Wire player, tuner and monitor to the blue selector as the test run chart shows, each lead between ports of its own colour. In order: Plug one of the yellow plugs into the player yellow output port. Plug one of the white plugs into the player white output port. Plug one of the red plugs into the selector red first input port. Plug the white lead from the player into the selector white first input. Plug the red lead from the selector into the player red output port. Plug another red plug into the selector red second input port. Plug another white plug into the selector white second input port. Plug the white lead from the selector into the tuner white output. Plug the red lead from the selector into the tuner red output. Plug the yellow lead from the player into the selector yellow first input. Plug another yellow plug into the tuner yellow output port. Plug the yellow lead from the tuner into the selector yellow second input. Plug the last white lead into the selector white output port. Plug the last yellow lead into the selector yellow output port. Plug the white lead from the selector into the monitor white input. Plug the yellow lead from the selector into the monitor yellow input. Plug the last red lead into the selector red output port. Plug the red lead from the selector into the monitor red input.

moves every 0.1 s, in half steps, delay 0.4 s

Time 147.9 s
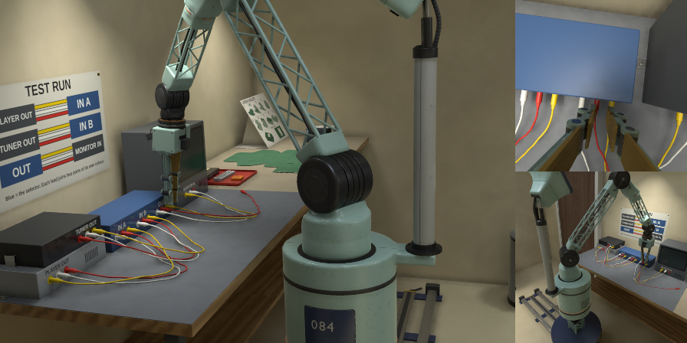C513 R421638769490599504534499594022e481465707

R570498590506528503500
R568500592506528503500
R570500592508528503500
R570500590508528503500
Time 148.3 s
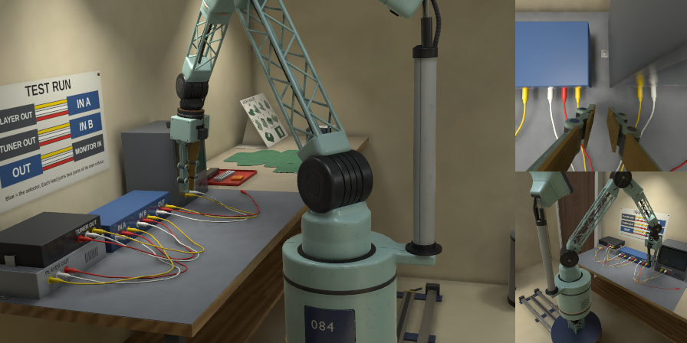C513 R434632784488599507547500588026e491463712

R570500590508528503500
R570502592508528503500
R568500592508528501500
R570500590508528501500
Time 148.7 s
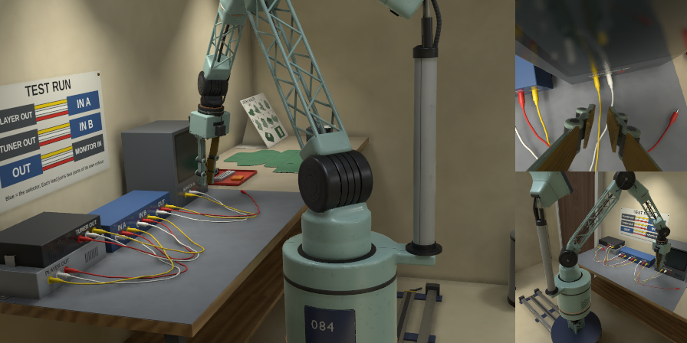C513 R450631806486598512565500576026e499465720

R569500588508526503500
R565500586508526503500
R552500572508522501500
R538500553506516501500
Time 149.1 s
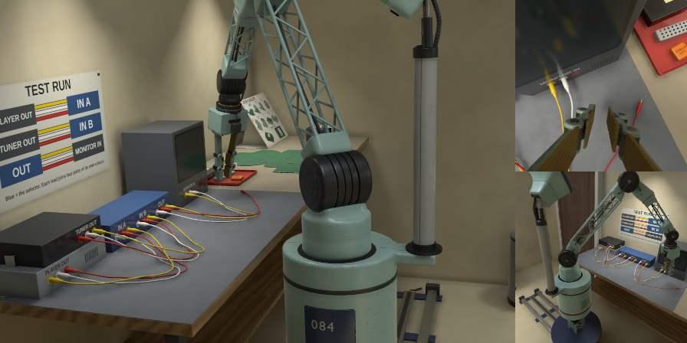C513 R464631825486597518579500561026e507468728

R525500531506510501500
R510500515
hold
hold
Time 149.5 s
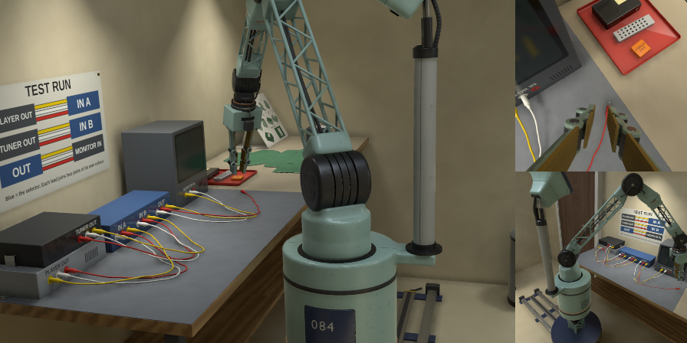C513 R477631841487597522588501547026e513472736

hold
R500516498
R502536496
R503558494
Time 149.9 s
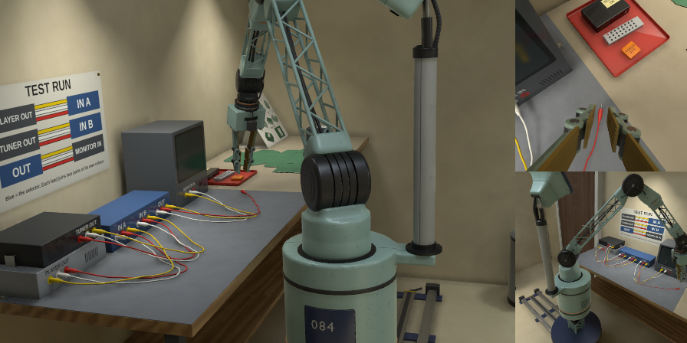C513 R479631844487596524589501545026e515473737

R503566492500502500500
R503564494
R502554498
R502542498500500498497
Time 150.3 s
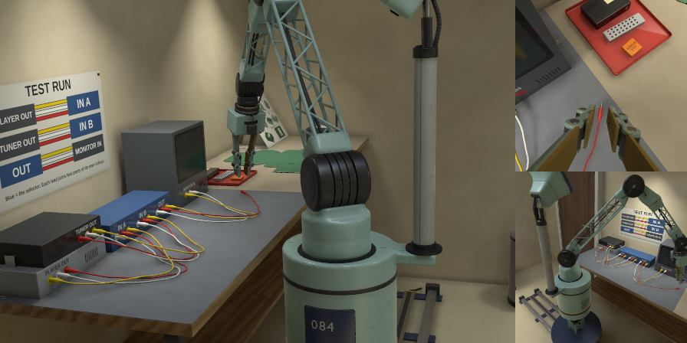C513 R479635844487596525589500545026e514474738

R500532498
R500518498500500500500
hold
hold
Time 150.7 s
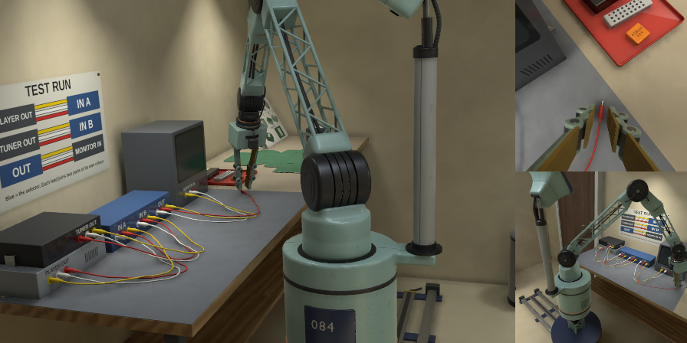C513 R480648843488596525590500544026e512480744

R500502500500500500490
R500502500500500500490
R500500500500500500486
hold
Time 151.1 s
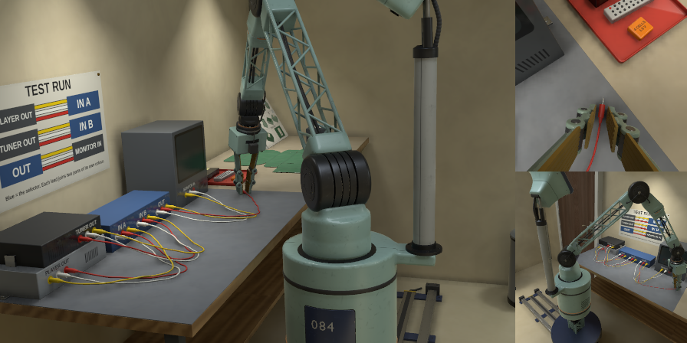C513 R480652842488596525590500544023e512482746

hold
hold
hold
hold
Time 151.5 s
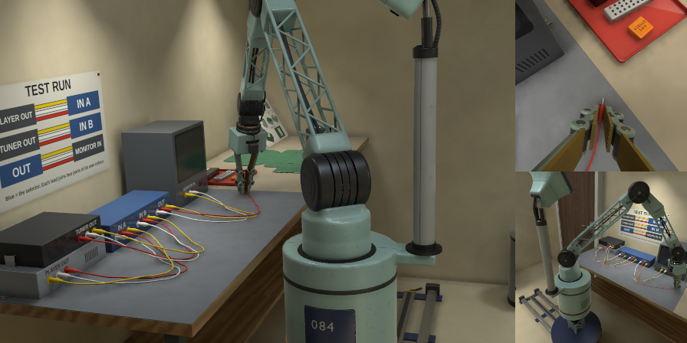C513 R480652842488596525590500544011e512482747

R496480498
R491456493
R478430483
R466426476500498500500
R465442474500484498500
R468466478498470500500
R468486482498464502500
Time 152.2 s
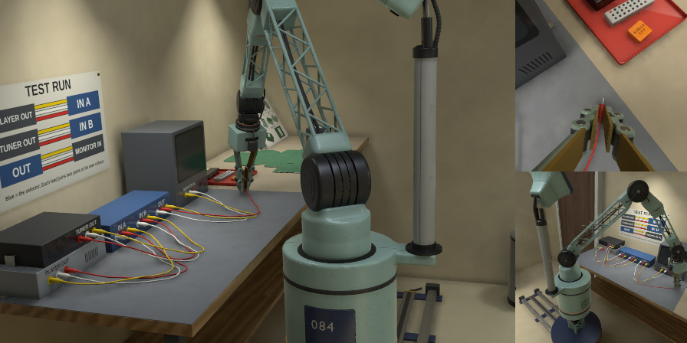C513 R479648842488596525590500544011e512480744

R468488482498464502500
R464492480500462502500
R462498478498462502500
R462502476498464502500
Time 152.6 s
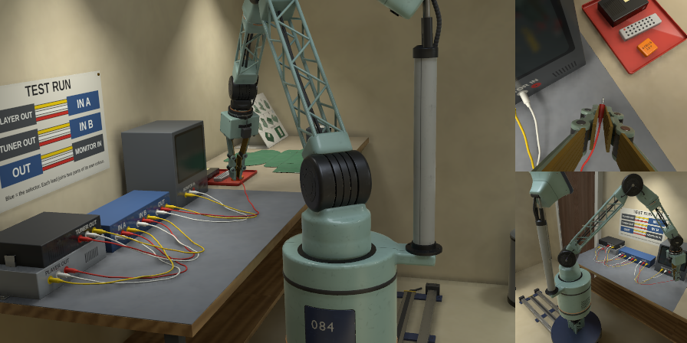C513 R473636837487596525586498550011e510473735

R462504478498464502500
R462506478500462502500
R462508482500464502500
R466510484498466502500
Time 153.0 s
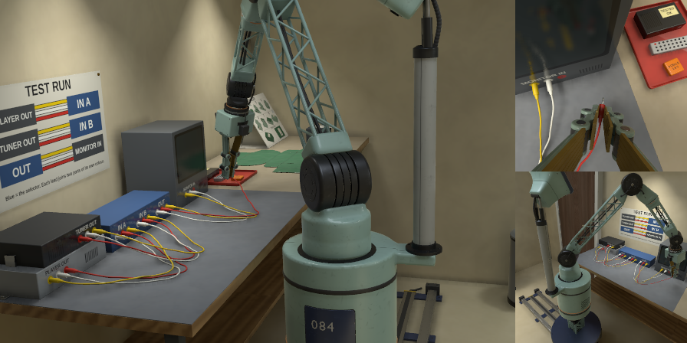C513 R466634833481596520570499571011e509472735

R467512486498470502500
R461522488498482502500
R453530487500494502500
R457532489
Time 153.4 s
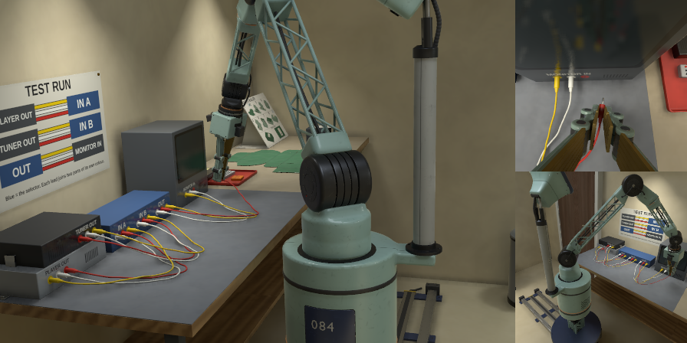C513 R457635828476596513546499589011e507474735

R468528494
R484516498
R494506499
hold
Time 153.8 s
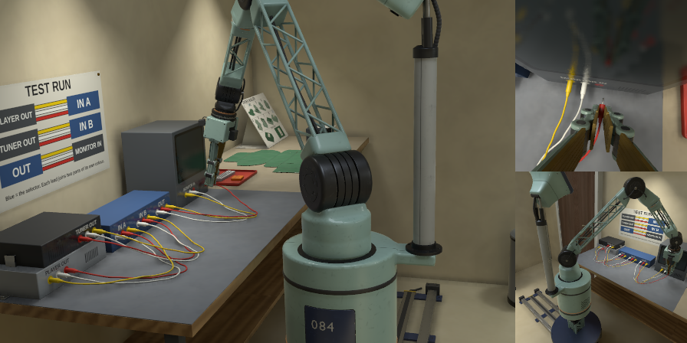C513 R449640825474596508533500594011e503477738

hold
R492500503
R483500506
R477502508
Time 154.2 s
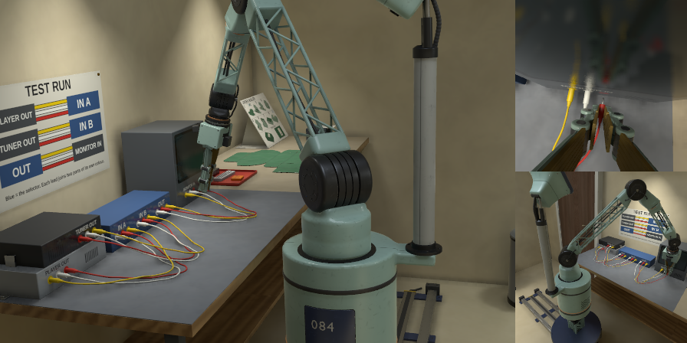C513 R445643824474596509533500594011e499479739

R477500508
R479500508
R479500508
R483500508
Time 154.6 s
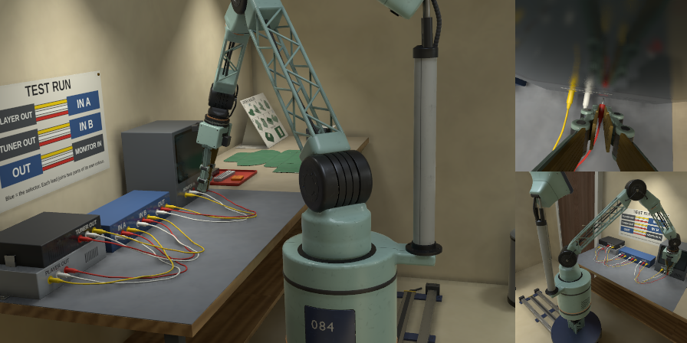C513 R443643825474596509533500594011e499480739

hold
R498500502
R504500498
hold
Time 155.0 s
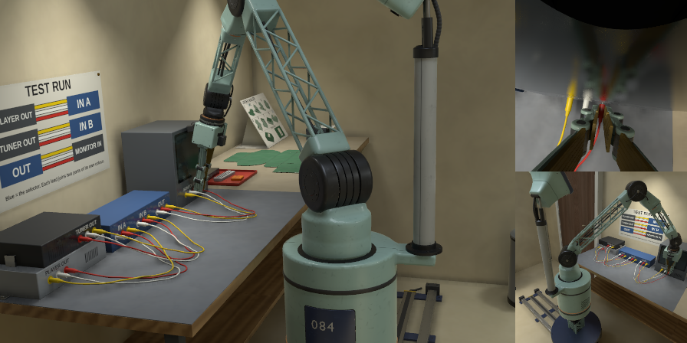C513 R440643826475597508533500594011e496481740

R504500498
hold
hold
R502500498500500500511
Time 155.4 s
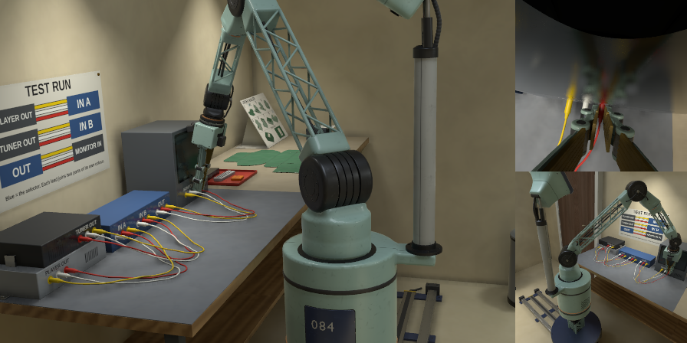C513 R439643826473596510533500594011e497481740

hold
hold
hold
hold
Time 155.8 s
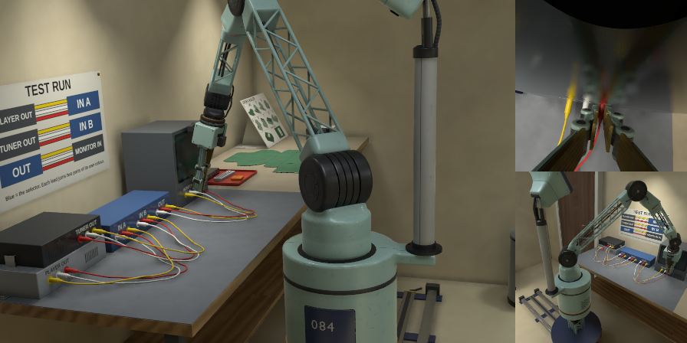C513 R439643826472596510533500594011e497481740

hold
R502498500
R506482499
R511462495500500500538
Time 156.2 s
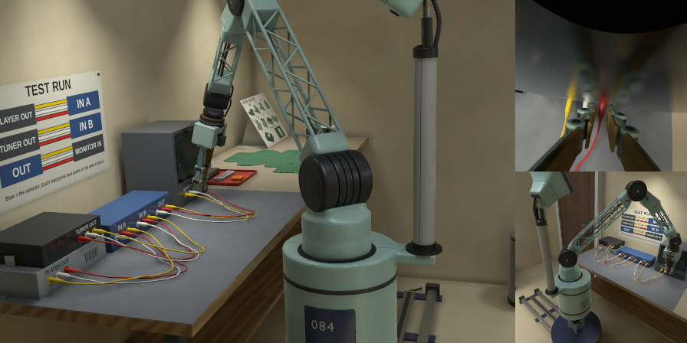C513 R440643826474596509533500594022e497481740

R519436492
R529424489
R542416485
R550418481
R552426482
